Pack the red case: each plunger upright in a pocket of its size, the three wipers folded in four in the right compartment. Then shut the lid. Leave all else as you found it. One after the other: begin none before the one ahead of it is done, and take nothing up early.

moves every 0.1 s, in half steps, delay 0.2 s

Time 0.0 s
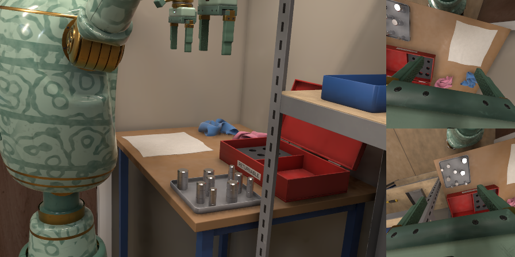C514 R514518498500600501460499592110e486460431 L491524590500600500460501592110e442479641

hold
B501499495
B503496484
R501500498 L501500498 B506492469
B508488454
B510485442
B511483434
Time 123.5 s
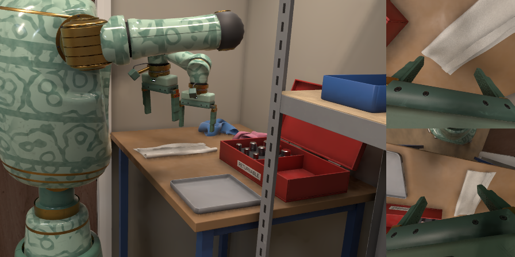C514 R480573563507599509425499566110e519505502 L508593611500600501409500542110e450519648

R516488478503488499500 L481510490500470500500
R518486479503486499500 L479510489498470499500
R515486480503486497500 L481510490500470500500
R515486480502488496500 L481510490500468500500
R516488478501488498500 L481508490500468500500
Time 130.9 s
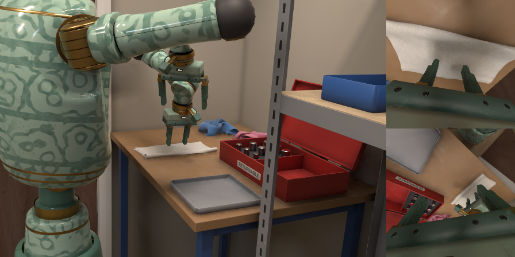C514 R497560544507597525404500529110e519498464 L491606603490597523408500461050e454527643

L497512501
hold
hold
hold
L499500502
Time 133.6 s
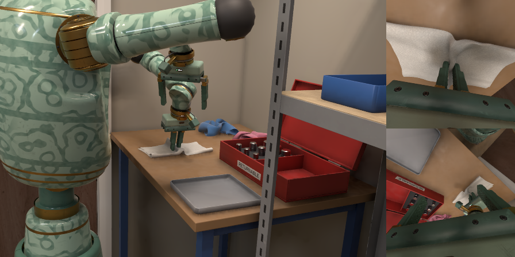C514 R497560544508597525404500529110e519498464 L490611604491597522408500461011e453530643

hold
hold
L498502499
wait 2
L500492500
L499482502
L499470502
L498460499
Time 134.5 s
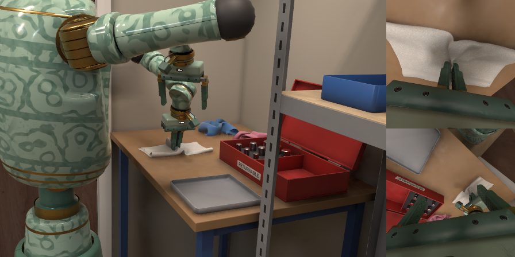C514 R497560544507597525404500529110e519498464 L490611604491597522408500461007e453529643

L500456500
L500454500
L500454500502498501500
L501456498
L501456498
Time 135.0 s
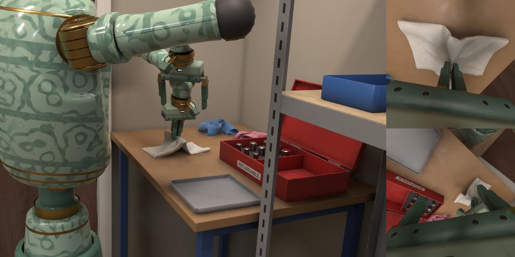C514 R497560544507597525404500529110e519498464 L490600604491597522408501461006e453523645

L500456500
L500454500
L500454500
L500456500
L501458498
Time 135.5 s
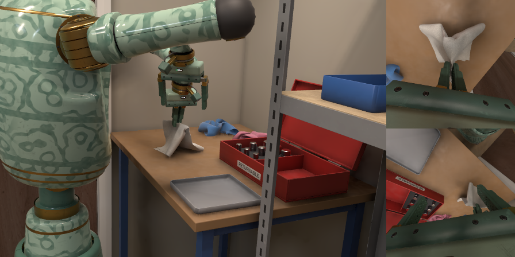C514 R497560544507597525404500529110e519498464 L491588604491597522408501460006e453515646

L507460494
L514462488
L519468482
L524472480
L526474479
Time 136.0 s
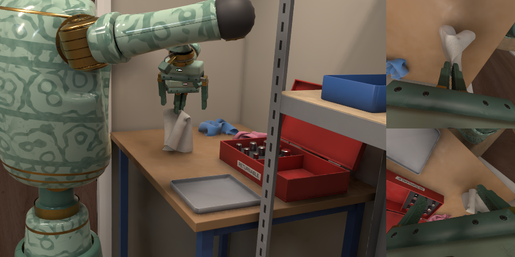C514 R497560544507597524404500529110e519498464 L492577603491597522408501460006e453508645

L526474479
L527474477
L525474476
L521478481
L514484487
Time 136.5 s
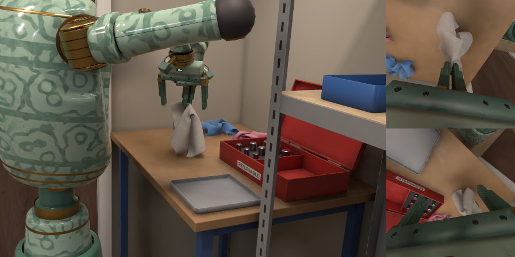C514 R497560544508597524404500529110e519498464 L499569597491597522408500460006e458504638

L507492494
hold
hold
hold
hold
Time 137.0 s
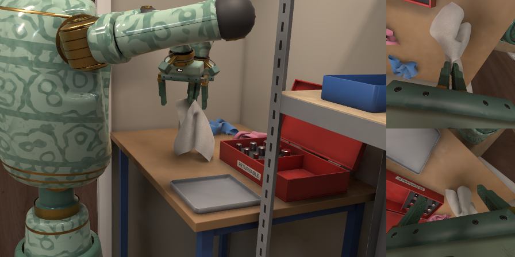C514 R497560544507597524404500529110e519498464 L503566594491597522408500460006e461502635

hold
hold
hold
hold
hold
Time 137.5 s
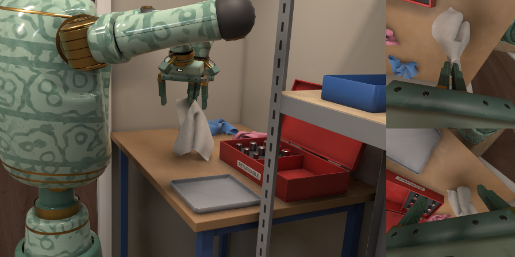C514 R497560544507597525404500529110e519498464 L503566594491597522408500460006e460502635

hold
hold
hold
hold
hold
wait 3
